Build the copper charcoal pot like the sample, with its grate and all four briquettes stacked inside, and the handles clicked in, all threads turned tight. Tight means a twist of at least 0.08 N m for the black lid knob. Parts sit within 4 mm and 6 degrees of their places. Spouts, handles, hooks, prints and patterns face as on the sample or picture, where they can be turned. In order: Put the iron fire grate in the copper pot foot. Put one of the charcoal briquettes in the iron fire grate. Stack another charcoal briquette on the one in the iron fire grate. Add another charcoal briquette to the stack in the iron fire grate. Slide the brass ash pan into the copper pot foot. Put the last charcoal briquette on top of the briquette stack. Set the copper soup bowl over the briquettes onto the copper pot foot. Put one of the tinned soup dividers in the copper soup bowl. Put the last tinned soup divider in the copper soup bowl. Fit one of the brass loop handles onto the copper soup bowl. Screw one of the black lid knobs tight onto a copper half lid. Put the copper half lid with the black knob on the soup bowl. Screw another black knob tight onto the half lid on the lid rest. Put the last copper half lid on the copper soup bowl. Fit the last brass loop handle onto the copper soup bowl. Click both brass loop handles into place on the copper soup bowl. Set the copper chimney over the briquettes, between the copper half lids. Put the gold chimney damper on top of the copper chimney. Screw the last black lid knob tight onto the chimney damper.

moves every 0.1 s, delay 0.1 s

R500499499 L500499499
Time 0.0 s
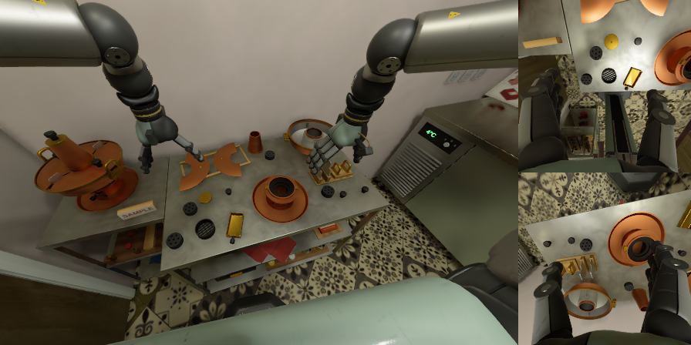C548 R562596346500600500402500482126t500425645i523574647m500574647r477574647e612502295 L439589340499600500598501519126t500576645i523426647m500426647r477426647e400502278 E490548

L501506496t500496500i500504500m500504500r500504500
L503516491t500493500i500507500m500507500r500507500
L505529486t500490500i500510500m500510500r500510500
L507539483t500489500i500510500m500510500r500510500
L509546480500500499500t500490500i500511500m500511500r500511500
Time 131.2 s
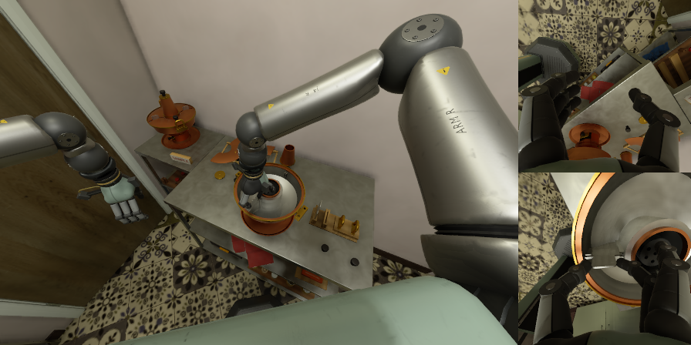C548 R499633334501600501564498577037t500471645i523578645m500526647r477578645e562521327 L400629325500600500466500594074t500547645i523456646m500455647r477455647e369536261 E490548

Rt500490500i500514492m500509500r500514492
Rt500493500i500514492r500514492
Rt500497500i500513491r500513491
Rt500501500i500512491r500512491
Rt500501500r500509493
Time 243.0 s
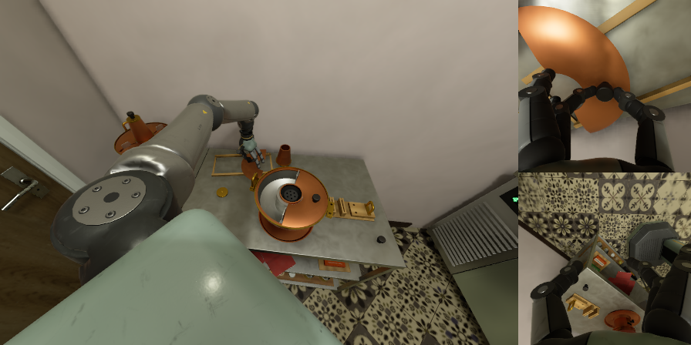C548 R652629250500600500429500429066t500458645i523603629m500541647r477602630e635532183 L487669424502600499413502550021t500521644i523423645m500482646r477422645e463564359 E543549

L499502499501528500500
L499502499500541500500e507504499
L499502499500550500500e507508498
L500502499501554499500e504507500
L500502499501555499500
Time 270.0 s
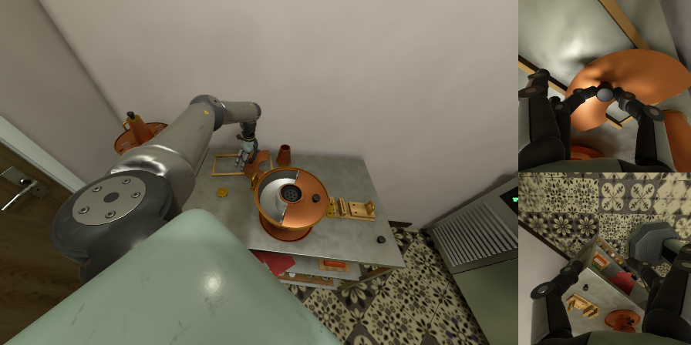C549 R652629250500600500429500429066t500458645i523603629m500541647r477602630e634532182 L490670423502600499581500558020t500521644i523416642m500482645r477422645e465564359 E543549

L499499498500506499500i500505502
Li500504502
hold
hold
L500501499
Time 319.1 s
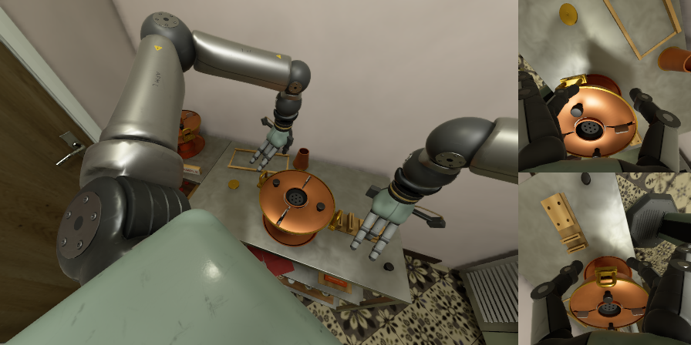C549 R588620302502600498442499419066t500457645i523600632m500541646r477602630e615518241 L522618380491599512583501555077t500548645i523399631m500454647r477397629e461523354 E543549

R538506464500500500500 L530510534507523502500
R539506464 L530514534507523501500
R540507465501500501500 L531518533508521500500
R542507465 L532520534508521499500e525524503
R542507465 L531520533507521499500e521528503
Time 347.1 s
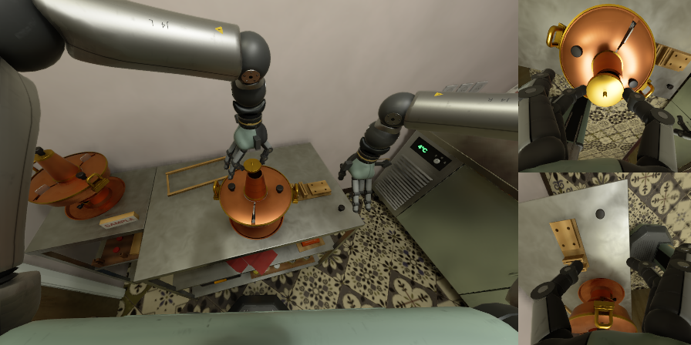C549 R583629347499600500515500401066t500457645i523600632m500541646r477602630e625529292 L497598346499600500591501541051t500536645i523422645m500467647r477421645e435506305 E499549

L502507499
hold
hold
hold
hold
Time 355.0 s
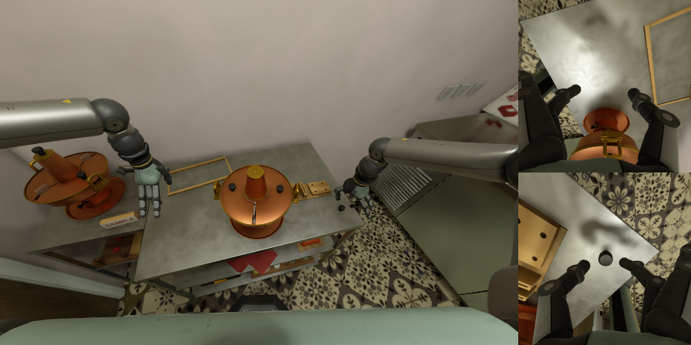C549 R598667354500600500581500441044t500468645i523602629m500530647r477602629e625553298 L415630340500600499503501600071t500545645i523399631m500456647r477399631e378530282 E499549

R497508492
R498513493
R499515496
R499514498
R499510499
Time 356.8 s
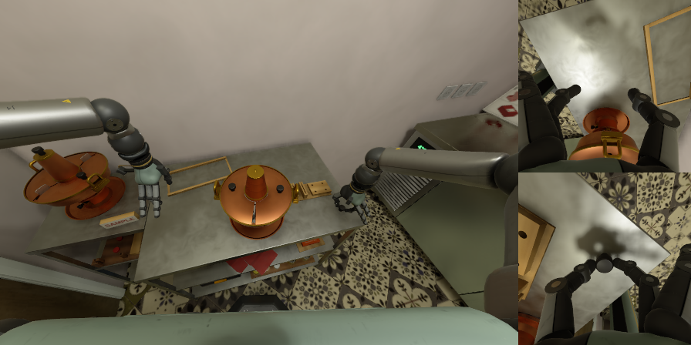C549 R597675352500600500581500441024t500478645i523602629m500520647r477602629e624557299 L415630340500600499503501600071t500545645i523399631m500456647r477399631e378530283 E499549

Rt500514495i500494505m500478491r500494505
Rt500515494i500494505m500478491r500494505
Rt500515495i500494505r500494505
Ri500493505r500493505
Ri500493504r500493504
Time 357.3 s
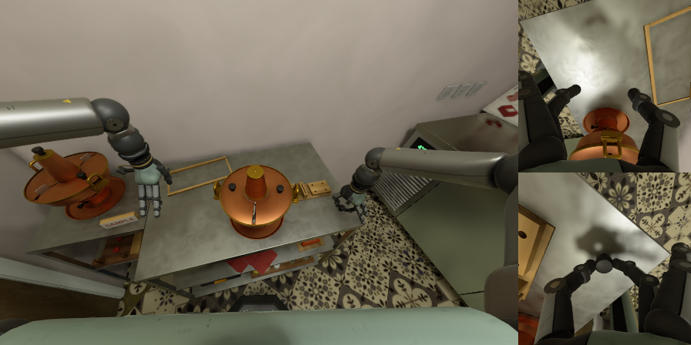C549 R597675352500600500581500441021t500479644i523595636m500518646r477595636e624557299 L415630340500600499503501600071t500545645i523399631m500456647r477399631e378530283 E499549

R500497499i500494504r500494504
R499488499500499500500i500494504r500494504
R495476499i500493504r500493504
R483466499500495500500i500496502r500496502
R472462498500490500500
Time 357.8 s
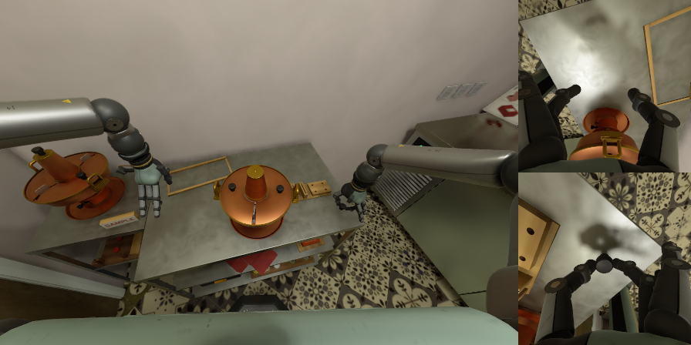C549 R596670352499600500581501442021t500479644i523585642m500518646r477585642e625554298 L415630340500600499503501600071t500545645i523399631m500456647r477399631e377530282 E499549

R465460498500487500500i500499500r500498501
R462459497500486500500i500498501e488476510
R462459497499486500500e485476512
R463459497499487500500i500497501
R463459497500487500500
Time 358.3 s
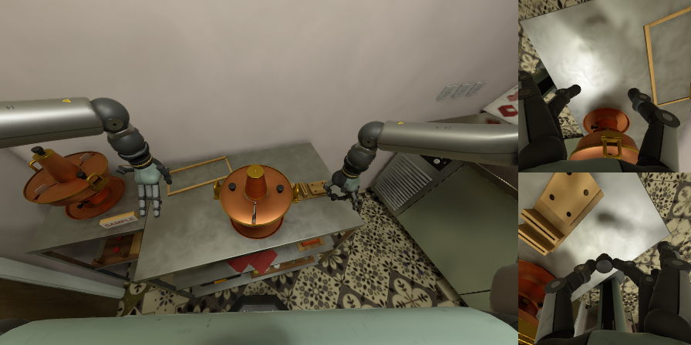C549 R579649351500600500592500461021t500479644i523581644m500518646r477581644e622543300 L415629340500600499503501600071t500545645i523399631m500456647r477399631e378530283 E499549

R463460497500487500500
R463460497500487500500i500498501r500499500
R463460498500487501500
R462460497499487501500e474471510
R461462497499486500500r500498501e469465509
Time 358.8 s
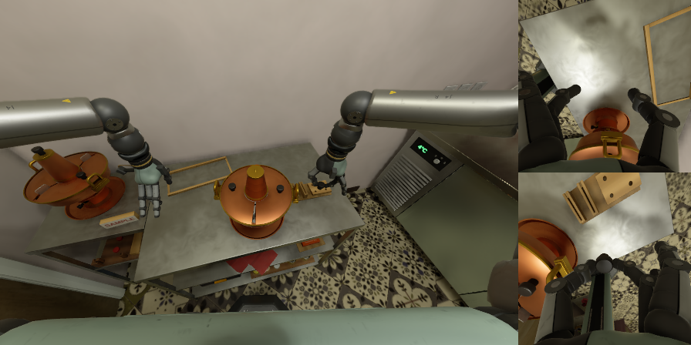C549 R557625349499600500599501487021t500479644i523578645m500518646r477580644e611528306 L415629340500600499503501600071t500545645i523399631m500456647r477399631e378530283 E499549

R459464497500485500500e467470509
R457468496500484500500e465473508
R454470496500484500500e461472507
R454473497500484500500e460476506
R454473497500483501500
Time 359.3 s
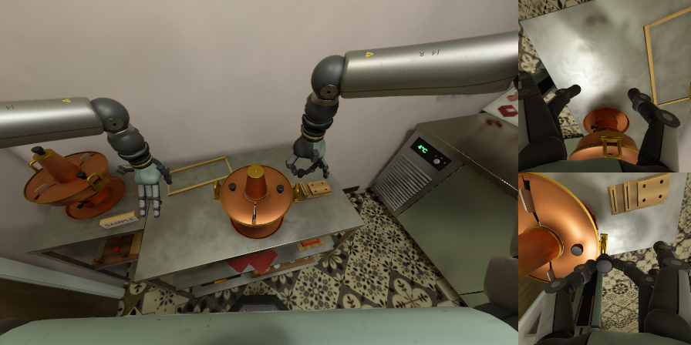C549 R536609348500600500599500513021t500479644i523577645m500518646r477578645e596514308 L415629340500600499503501600071t500545645i523399631m500456647r477399631e378530282 E499549

R453473497500483501500
R454474496500484500500
R456476496500484500500
R460482497500485501500
R467489497500488501500
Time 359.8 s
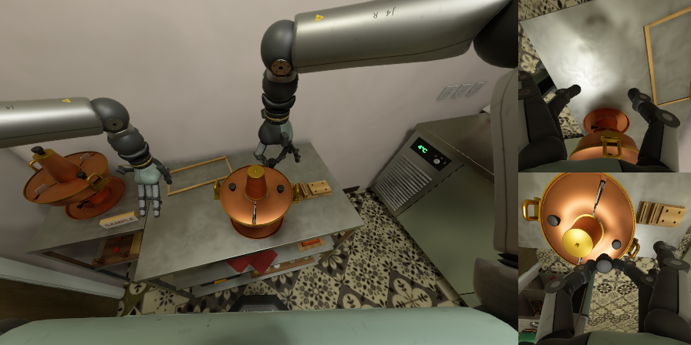C549 R509594346500600500589500546021t500479644i523577645m500518646r477578645e571504310 L415629340500600499503501600071t500545645i523399631m500456647r477399631e378530282 E499549

R480499498500492501500
R491507498
R499507499500499500500
hold
hold
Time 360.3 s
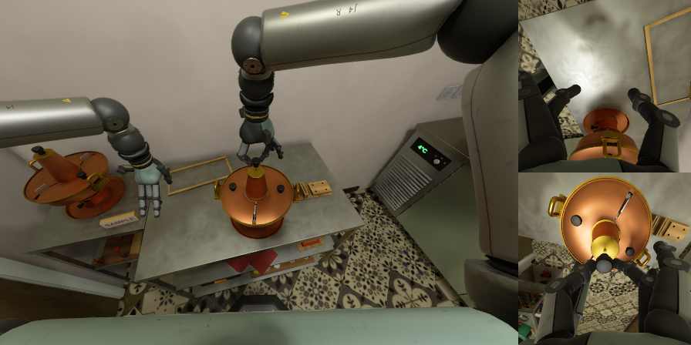C549 R500595346500600499584501554021t500479644i523577645m500518646r477578645e565505310 L416629340500600499503501600071t500545645i523399631m500456647r477399631e378530283 E499549

hold
hold
hold
R503499499
hold
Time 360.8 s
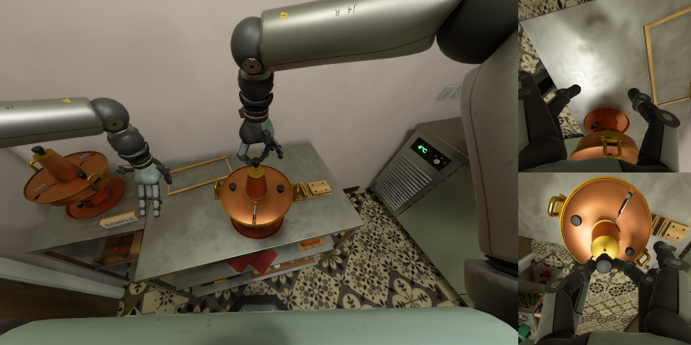C549 R501595346500600499584501554021t500479644i523577645m500518646r477578645e566505310 L416629340500600499503501600071t500545645i523399631m500456647r477399631e378530283 E499549

R503499499
hold
hold
hold
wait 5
R501501499
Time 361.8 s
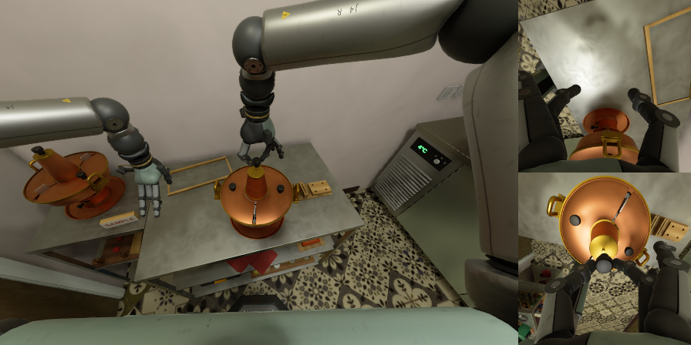C549 R501595346500600499584501554021t500479644i523577645m500518646r477578645e566505310 L416629340500600499503501600071t500545645i523399631m500456647r477399631e378530282 E499549

R500503499501500501500
R500504499
R500504499
R500505499501500500500
R501505499
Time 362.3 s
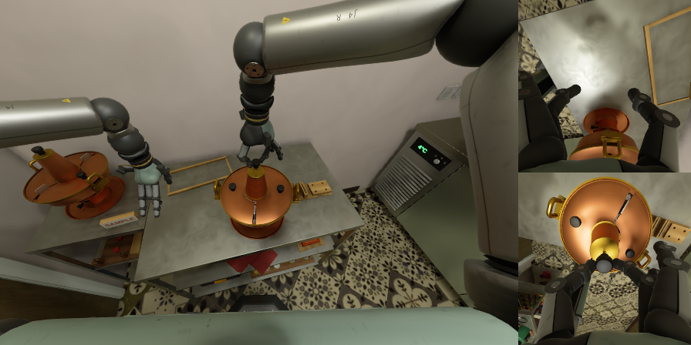C549 R500597346499600500584501554021t500479644i523577645m500518646r477578645e566506311 L416629340500600499503501600071t500545645i523399631m500456647r477399631e378530282 E499549

R501505499
R501504499501500501500
R501504499
R501504498
R501504498
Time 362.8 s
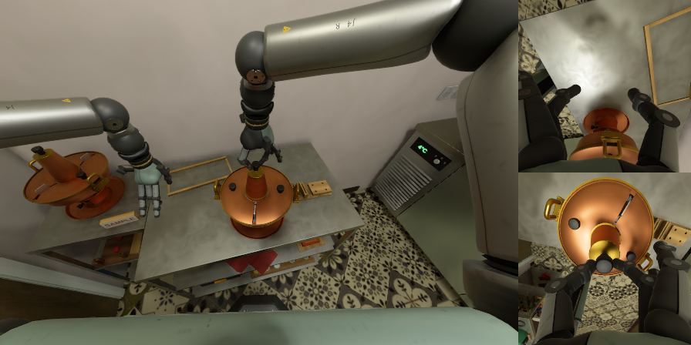C549 R500600346498600502584501554021t500479644i523577645m500518646r477578645e567508312 L416629340500600499503501600071t500545645i523399631m500456647r477399631e378530282 E499549

R501504499
R501504499
R501503499
R501499499
hold
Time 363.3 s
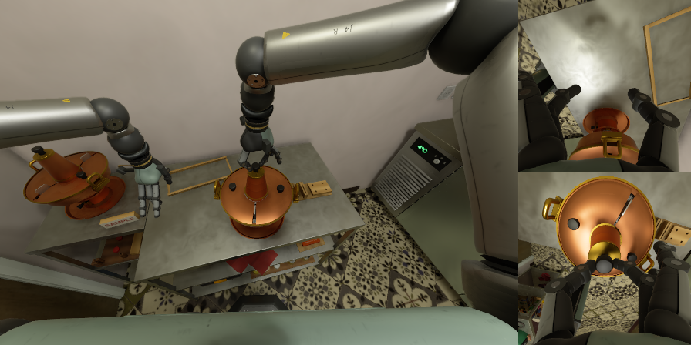C549 R500601346498600502584501554021t500479644i523577645m500518646r477578645e567509313 L415629340500600499503501600071t500545645i523399631m500456647r477399631e378530283 E499549

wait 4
R502501499
R502503499500503500500
R501503499499514500500
R501502499499528500500
R501502499499541500500e498504502
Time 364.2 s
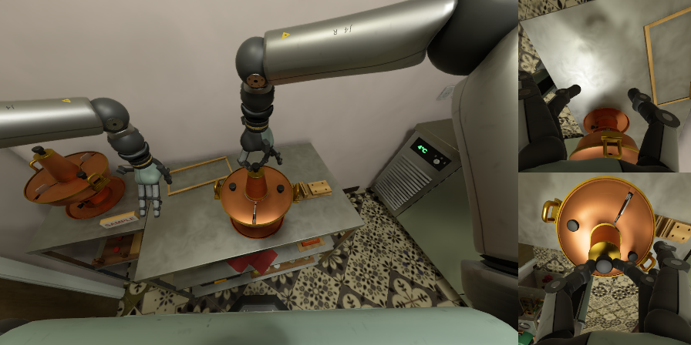C549 R500602347498600501588501547021t500479644i523577645m500518646r477578645e567509313 L416629340500600499503500600071t500545645i523399631m500456647r477399631e378530283 E499549

R501503499499551501500e499503502
R501502499499555501500e499501501
R501502499498557501500e499504502
R501502499498556501500e498502501
R501502499498557501500e499503502
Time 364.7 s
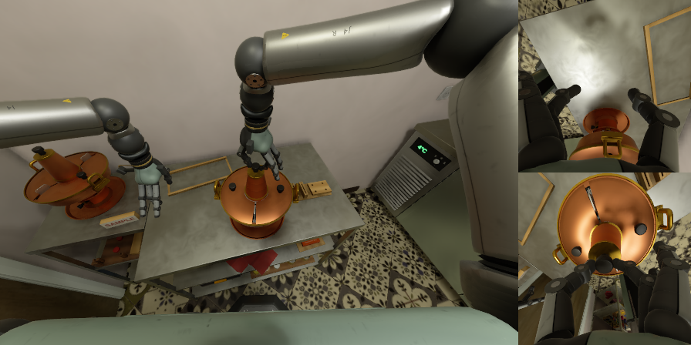C549 R500602346499600502591502459021t500479644i523577645m500518646r477578645e567510314 L415629340500600499503501600071t500545645i523399631m500456647r477399631e378530283 E499549

R501502499499556501500e498501501
R502502500499556501500e498504502
R502502500499556501500e497502501
R502502500498557501500e498503502
R502502499498557501500e497501501
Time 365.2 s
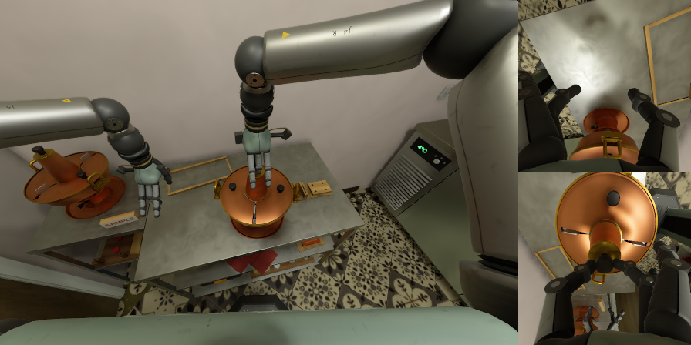C549 R500602347498600502501502400021t500480644i523577645m500518646r477578645e567510314 L415629340500600499503501600071t500545645i523399631m500456647r477399631e378530283 E499549

R502502499498557501500
R502502499499556501500e498502501
R502502499499556501500e498501501
R502502499498556500500e497500500
R502502499498557501500e498504502
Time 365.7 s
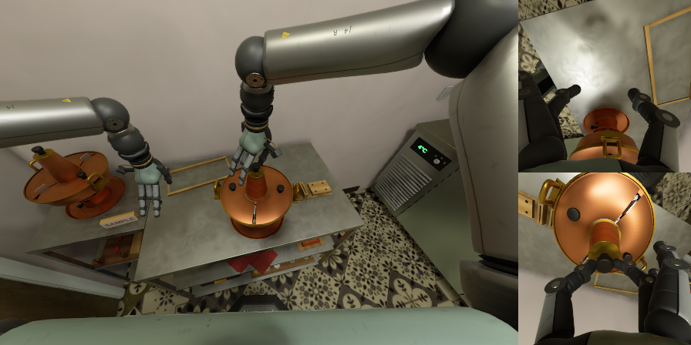C549 R500602347498600502414500449021t500480644i523577645m500518646r477578645e567510314 L416629340500600499503501600071t500545645i523399631m500456647r477399631e378530283 E499549

R502502499498557501500e499501501
R502502499498557501500
R502502499499556501500e498502501
R502502498499557501500e499501500
R502502498499557501500e498500500
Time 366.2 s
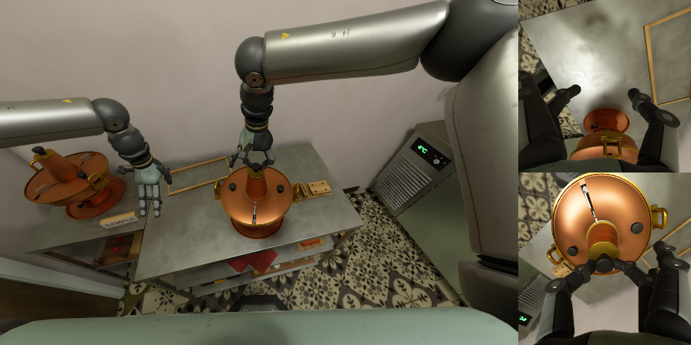C549 R500602347498600501408498539021t500480644i523577645m500518646r477578645e567511314 L416629340500600499503501600071t500545645i523399631m500456647r477399631e378530283 E499549

R502502498498555501500e499504502
R502502498498546501500
R502502498499536501500
R502502498500521500500
R502502498500508500500
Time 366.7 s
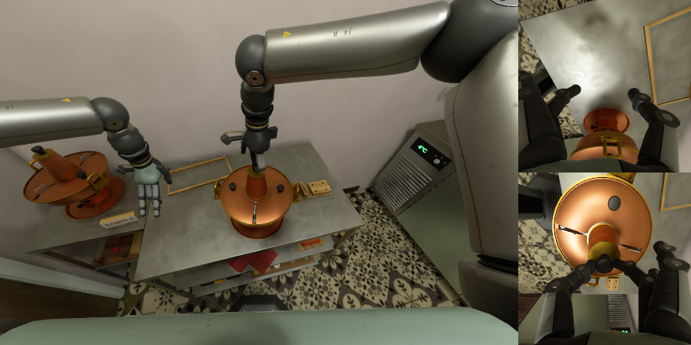C549 R500601347498600501473498596021t500480644i523577645m500518646r477578645e568512314 L416629340500600499503501600071t500545645i523399631m500456647r477399631e378530283 E499549

hold
hold
R502500498t500511496m500483494
R502499498500498500500t500504499m500494499
R502499498500487500500t500499500m500501500
R501499498500473500500e495492497
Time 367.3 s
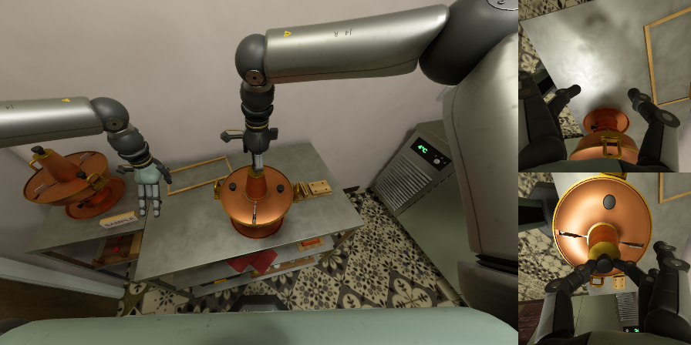C549 R500601346498600502479498598022t500480644i523577645m500519647r477578645e568513315 L416629340500600499503501600071t500545645i523399631m500456647r477399631e378530282 E499549

R501499498501459499500t500499500
R501499499502450499500t500499500m500500499
R501499498501446500500t500497500m500502500e494489494
R501499498501446500500t500493500i500508496m500506500r500508496
R501499498502446499500i500515492m500506500r500514492
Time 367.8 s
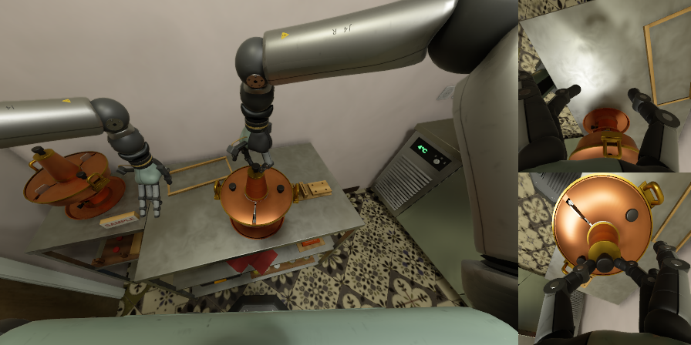C549 R500601346499600501417498556026t500478645i523577645m500521647r477578645e566507312 L416629340500600499503501600071t500545645i523399631m500456647r477399631e378530283 E499549

R501500499502445499500t500496500i500516491m500504500r500514492e491488492
R501499499501446500500i500515490r500513491
R501499498501446500500i500511491r500512491
R501499498502446499500i500509493r500510492e490489492
R501499499502445499500
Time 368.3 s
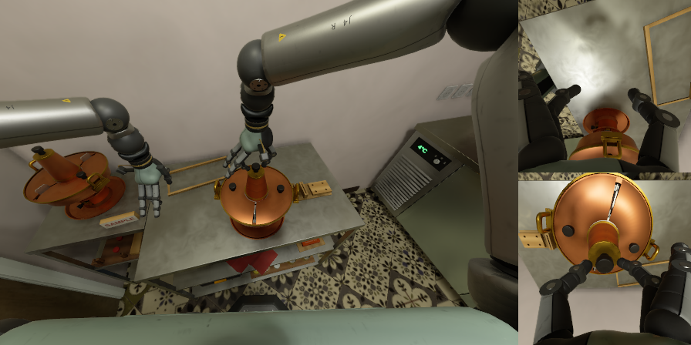C549 R500601346499600501413499450037t500472645i523598633m500526647r477597633e562499306 L416629340500600499503501600071t500545645i523399631m500456647r477399631e378530283 E499549

R501499498501445499500e489489491
R501500498501446500500i500501499
R502500499501447500500r500501499e494495495
R502500499501446499500e497500500
R502499499502445499500
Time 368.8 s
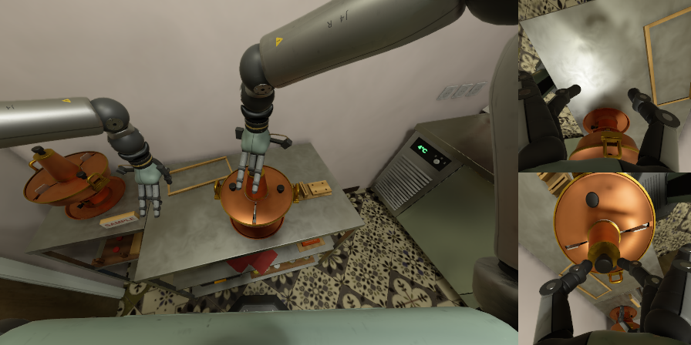C549 R500601346499600501486501401037t500472645i523602630m500526647r477602630e559495303 L416629340500600499503501600071t500545645i523399631m500456647r477399631e378530283 E499549

R502499499502446500500i500502498e499501501
R501499499501446500500e500502502
R501499499501446500500e499503502
R501499499502445499500e499503502
R501499499502446499500
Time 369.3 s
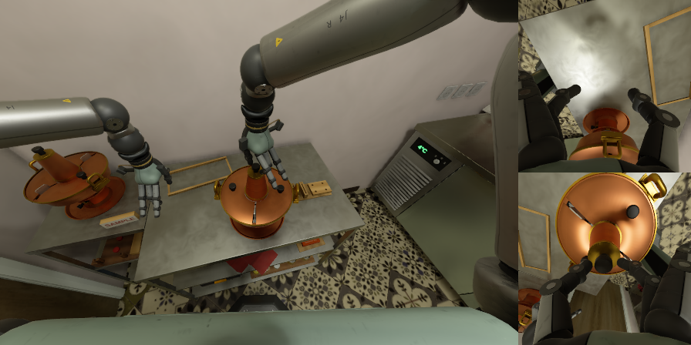C549 R501601346499600501583502445037t500472645i523601631m500526647r477602629e559495302 L416629340500600499503501600071t500545645i523399631m500456647r477399631e378530283 E499549

R501499499501446499500e497501501
R501499499501447500500e500503503
R502500499501455500500e500502502
R502500499501465500500
R501499499501480500500
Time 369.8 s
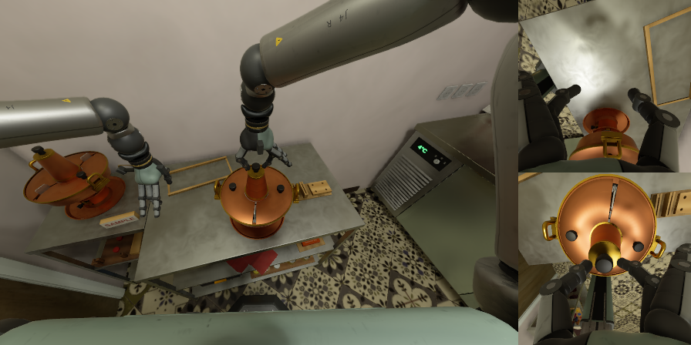C549 R501601346499600501596501527037t500472645i523601631m500526647r477602629e559495302 L416629340500600499503501600071t500545645i523399631m500456647r477399631e378530283 E499549

hold
hold
hold
Rt500501500i500502498m500498500
R501499499t500505500m500494500
R501498499t500508500m500491500
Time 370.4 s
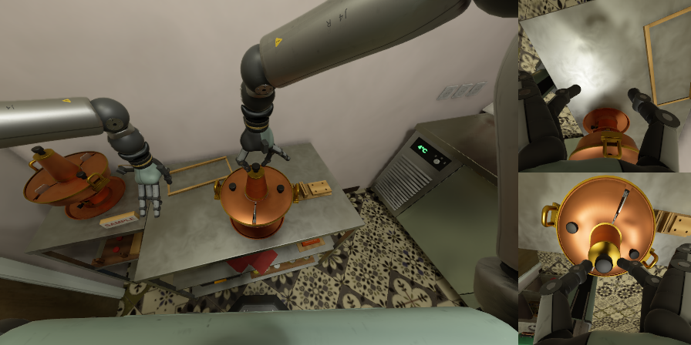C549 R501601346499600501590501544036t500472645i523600631m500526647r477602629e558494302 L416629340500600499503501600071t500545645i523399631m500456647r477399631e378530283 E499549

R501499499t500511500m500489500
R501501499m500496500
R501502499500502500500t500503499i500502498m500494498r500499501
R502502499500513500500t500507496i500499501m500485493r500496504
R502502499499527500500t500512494i500496504m500477489r500494505
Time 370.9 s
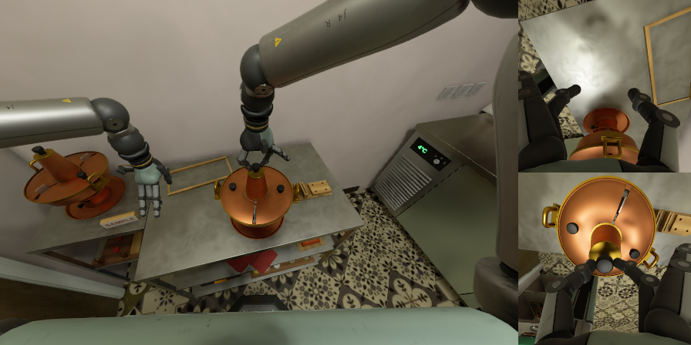C549 R501601347499600502593501536023t500479645i523599632m500519647r477602630e559494302 L416629340500600499503501600071t500545645i523399631m500456647r477399631e378530283 E499549

R502502499499540501500i500493505m500478491r500494505
R501501499499550501500t500514495i500493505m500478491r500494505
R501501498498554501500i500493505m500479492r500494505
R501501498498554501500i500493504r500493505
R502501499499555500500i500493504
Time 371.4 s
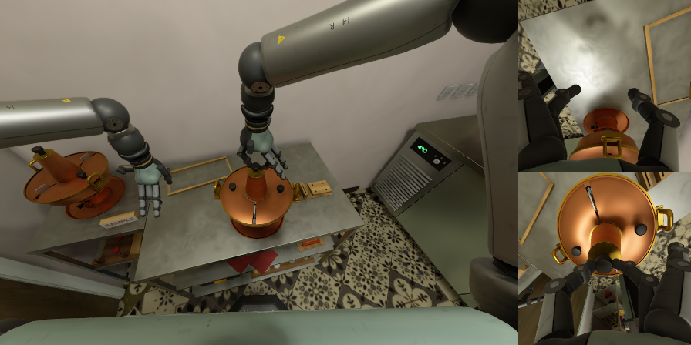C549 R500602346498600501592502461021t500479644i523591638m500518646r477594637e562499306 L416629340500600499503501600071t500545645i523399631m500456647r477399631e378530283 E499549

R502501499499555500500i500494504e503513509
R501501498499554501500i500493504r500496503
R501500499499555501500r500495503
R502500499498555501500i500498501r500496502
R502501499498554501500i500499500r500499500e502513508
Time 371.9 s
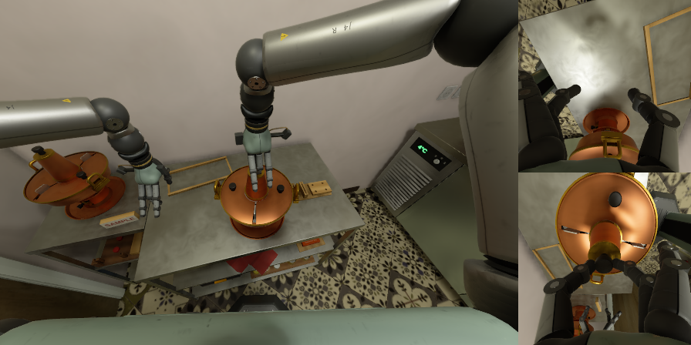C549 R500602346499600502506502400021t500479644i523581644m500518646r477585642e566508312 L416629340500600499503501600071t500545645i523399631m500456647r477399631e378530283 E499549

R501501498499554501500i500499500r500499501
R501500498499555501500r500496502e499507504
R501500499498554501500i500497501r500497502e498504502
R501501499498554501500r500501499e497501501
R501501499499554501500m500478491r500500499e498502501
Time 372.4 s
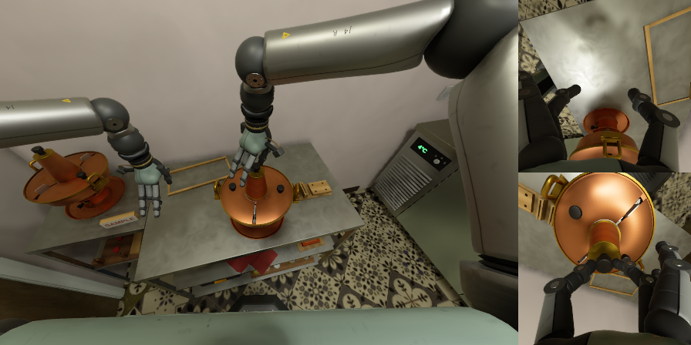C549 R500602346499600501418500443021t500479644i523578645m500518646r477583643e567510313 L416629340500600499503501600071t500545645i523399631m500456647r477399631e378530283 E499549

R501500499499553501500e497501501
R501500499498553501500r500498501e498502501
R501501499498554501500r500495502e498501501
R501500499499554501500e499502501
R501500498499554501500e499501501
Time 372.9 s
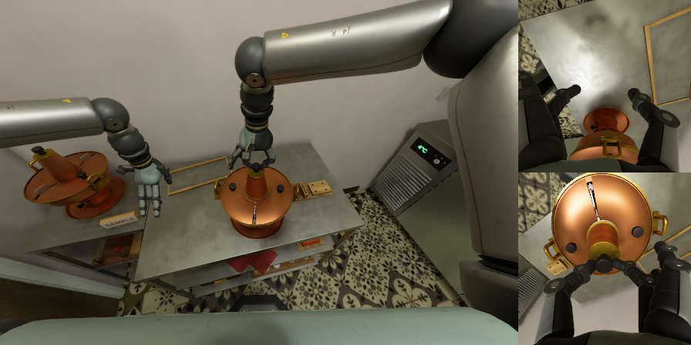C549 R500602347499600501408498538021t500479644i523578645m500518646r477579645e567510313 L416629340500600499503501600071t500545645i523399631m500456647r477399631e378530283 E499549

R502500498499553501500e499502501
R502500499499552501500
R502500499499545501500e501510505
R501500499499535501500
R501500499500520500500
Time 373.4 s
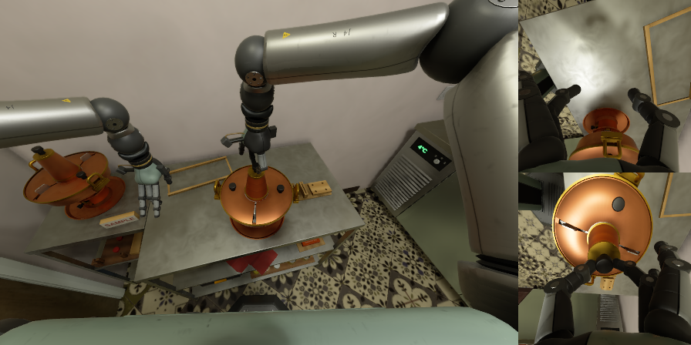C549 R500602346499600501464498593021t500479644i523578645m500518646r477578645e567512314 L416629340500600499503501600071t500545645i523399631m500456647r477399631e378530283 E499549

hold
hold
hold
R501499499t500507498m500489496
R501497499500497501500t500499500m500499500
R501497499500486501500m500501500
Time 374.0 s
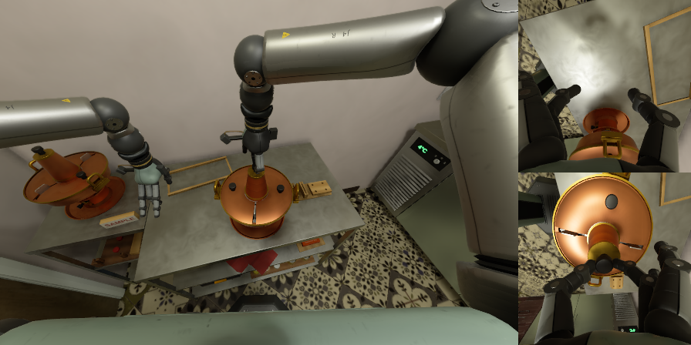C549 R500602346499600501475498597021t500479644i523578645m500518646r477578645e567513315 L415629340500600499503501600071t500545645i523399631m500456647r477399631e378530283 E499549

R501498499501473500500
R501498498502460499500t500499500m500500499e494489495
R501498498502450499500m500501500
R501499498501446499500t500495500i500502499m500505500r500502499e494488493
R501500498501445499500t500494500i500512494m500507500r500512494
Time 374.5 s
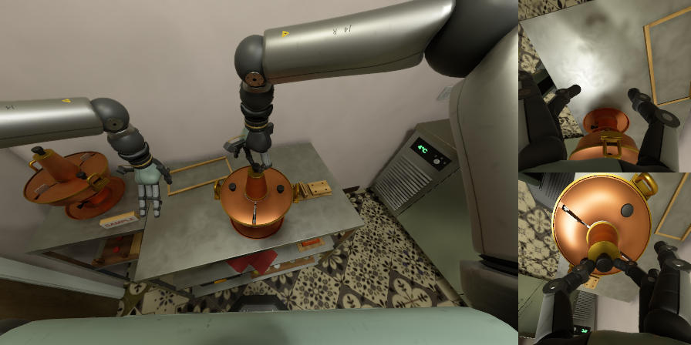C549 R500601346499600502420498560026t500477644i523578645m500520646r477578645e566508312 L416629340500600499503501600071t500545645i523399631m500456647r477399631e378530283 E499549

R501499499501445500500i500514492m500505500r500517491e493488493
R501499499501445500500t500498500i500514492
R501499498502446499500i500513491r500513491
R501500498502446499500i500511492r500508493e491489492
R501499498501446500500i500508494r500506495
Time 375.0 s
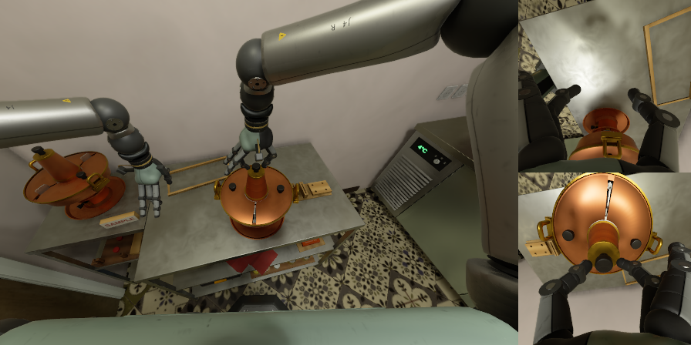C549 R500601346499600502407500463036t500472644i523596635m500526647r477597634e563501307 L416629340500600499503501600071t500545645i523399631m500456647r477399631e378530282 E499549

R502499498501446500500r500504496
R502499499501446499500i500502498e489488491
R502499499502446499500
R501499498502445500500r500503498
R501500498501445500500i500503497e496499498
